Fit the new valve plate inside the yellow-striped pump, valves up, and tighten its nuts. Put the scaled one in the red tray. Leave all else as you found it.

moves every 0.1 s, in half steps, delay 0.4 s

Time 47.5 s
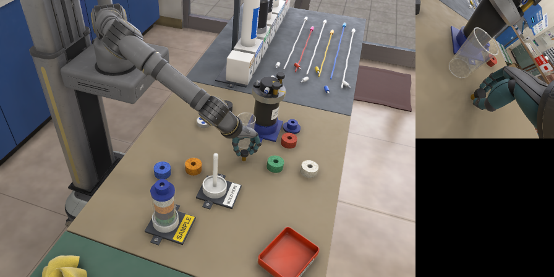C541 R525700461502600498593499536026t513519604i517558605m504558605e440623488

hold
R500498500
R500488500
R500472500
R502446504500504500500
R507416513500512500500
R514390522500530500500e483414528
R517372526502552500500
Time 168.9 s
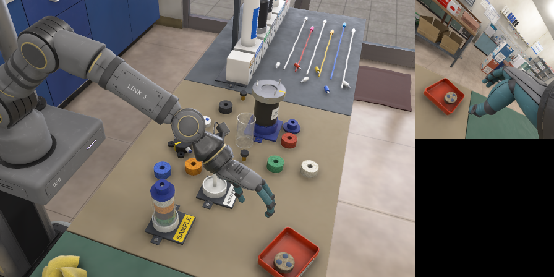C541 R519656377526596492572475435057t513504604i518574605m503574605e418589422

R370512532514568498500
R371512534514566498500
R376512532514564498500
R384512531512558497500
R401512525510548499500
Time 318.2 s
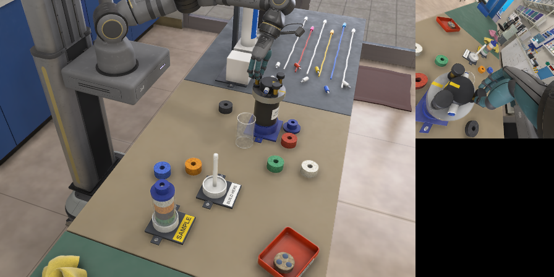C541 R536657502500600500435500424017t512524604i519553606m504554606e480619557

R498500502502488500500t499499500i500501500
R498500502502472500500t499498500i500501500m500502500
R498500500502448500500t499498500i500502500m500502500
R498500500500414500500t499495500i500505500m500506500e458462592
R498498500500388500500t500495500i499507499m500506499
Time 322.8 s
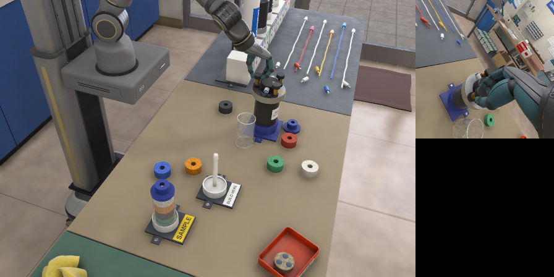C541 R535658502499600501599502489017t511525604i518555605m503554605e451581541

R504496500494640499500
R504496502496640500500
R502498502496640502500
R502498500498640502500
R502500500498626504500
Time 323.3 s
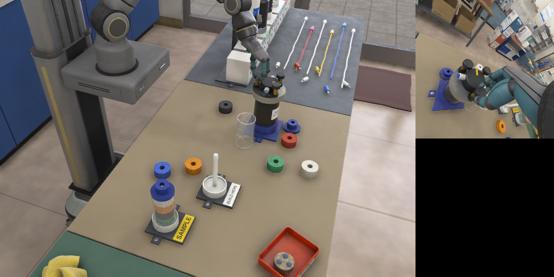C541 R535658502500600502546502411017t513524604i519555605m503553604e459591568

R500500500498604502500
R500500500500568502500t505514497m501496499
hold
R500498500
hold
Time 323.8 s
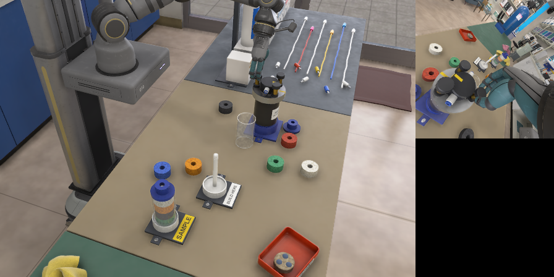C541 R536658502501600500452500412017t511524604i518554605m503553605e476614567

R500500500500500502500
hold
Rt503508498i499494499m500497499
Rt500501500i500499500m500499500
R500500500502496502500t500499500i500501500m500501500
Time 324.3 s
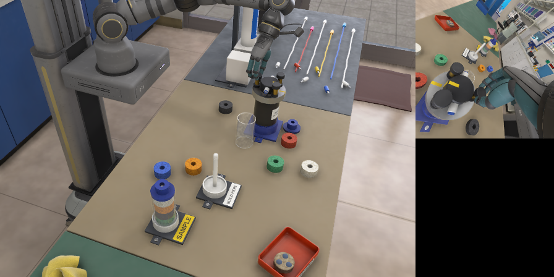C541 R536658502501600500434500425017t512524604i518555605m504553605e480618557

R500500498502494502500t500498500i500501500m500502500
R500500500500484500500t500498500i500502500m500503500
R500500500500464500500t500498500i500502500m500503500e489490547
R500498500500438500500t501495500i500506500m500506500
R500498500500408500500
R498498500500384500500i499503500
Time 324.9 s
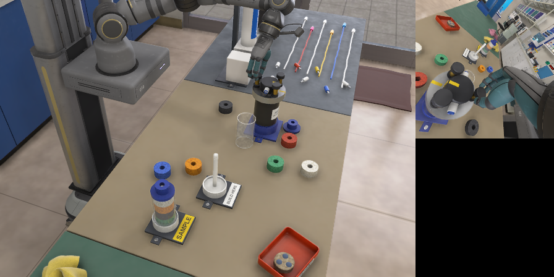C541 R536658502500600500435500424021t512522605i519557605m503555605e480618557

R496498500500370500500
R496500500498366500500
R498502498498366500500e418384477
R498504498498366500500
R498504498500366500500
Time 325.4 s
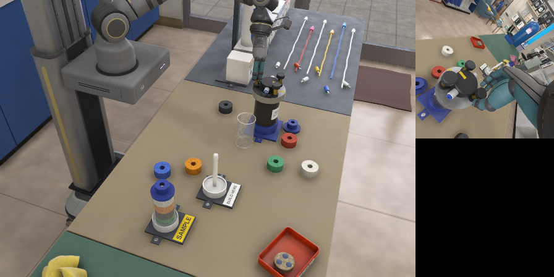C541 R536658502500600501486501401031t512518605i518562605m503561605e473612571

R498500498500366500500
R500498500500364498500
R502496502498364498500
R504494500500364498500i501499500e505506400
R504494498502364498500
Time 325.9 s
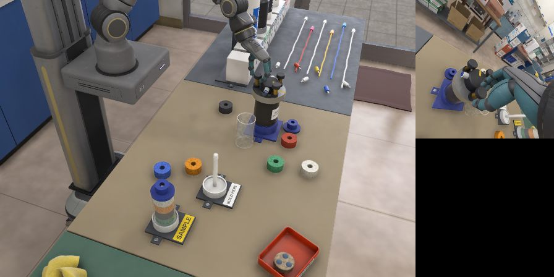C541 R535659502499600501574502433032t513517605i517562605m503561605e457588564

R502496496504362498500
R500500496504362498500
R500500496504364498500
R498502496504372500500
R498502496502390500500
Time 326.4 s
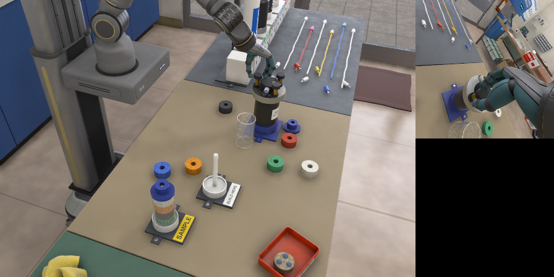C541 R535658503499600499597502524032t513517605i518561605m503561605e451582539

R496502498502416500500
R496500498502450500500
hold
hold
hold
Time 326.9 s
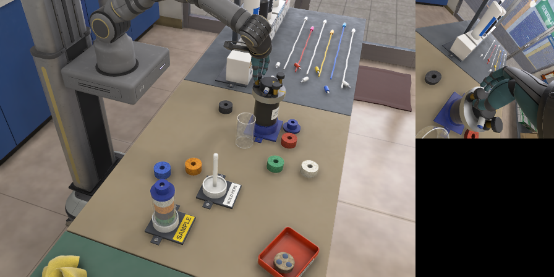C541 R536658502500600499540501592032t513517605i518561605m503561605e464598523

R500500500
Rt500502500i500498500m500498500
Rt500506500i500495500m500495500
hold
R500500500500502500500t500505500i500495500m500495500
Rt500505500i500495500m500495500
R500498500500504500500t500500499i500495500m500495500
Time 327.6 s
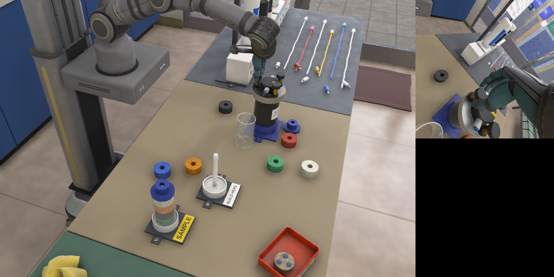C541 R535658502500600500525500597031t513517605i518561605m503561605e468605520

R500498500500504500500t500499500i500499500m500495500
R500500500500512500500t500504499i500498499m500499499
R500500498498524500500t501511498i499495499m500499499e490474517
R500500498498558500500t501515497i499493498m500498499
R500498500500594500500m500497499
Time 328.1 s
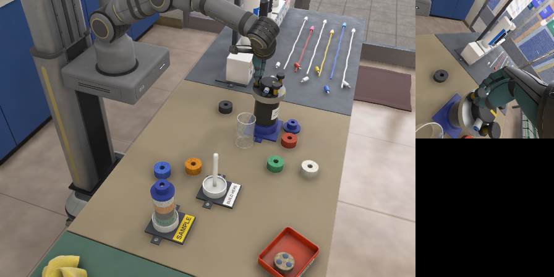C541 R535658502500600500527500596020t513522605i518555606m503554606e468604520

R500498500500622498500t501512497i499492498
R500500500500634498500t501513496i500492497m500497498
R500500500500638500500t502515495i500491497m500496498
R498500500500640500500t502517495i500490497e441442580
R498500500500638500500
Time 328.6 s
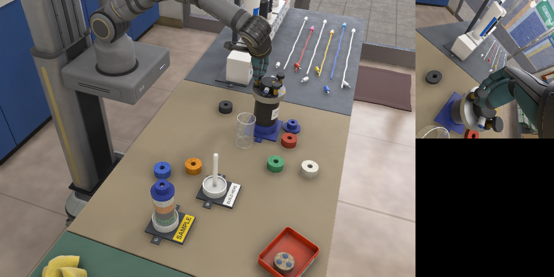C541 R536658502500600500553501585018t513523605i518554605m503553605e464596525

R498500500498634500500
R500502500498630500500t503515496
R500502500498630500500e539538639
R502500500498632500500
R502498500496636500500
